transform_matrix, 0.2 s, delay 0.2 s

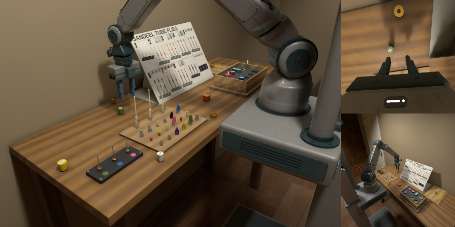R 577 178 80, 0 0 -100, -12 -99 0, 41. Base. Camera -131 836 480, 54 -71 -46, -80 -60 -3
matrix: 0.992 -0.122 0.003 0.577 -0.122 -0.992 -0.002 0.178 0.003 0.002 -1.000 0.080; gripper: 0.041
base: 0.000 0.000 0.000

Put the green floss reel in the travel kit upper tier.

matrix: 0.987 -0.158 0.004 0.597 -0.158 -0.987 -0.004 0.201 0.005 0.003 -1.000 0.052
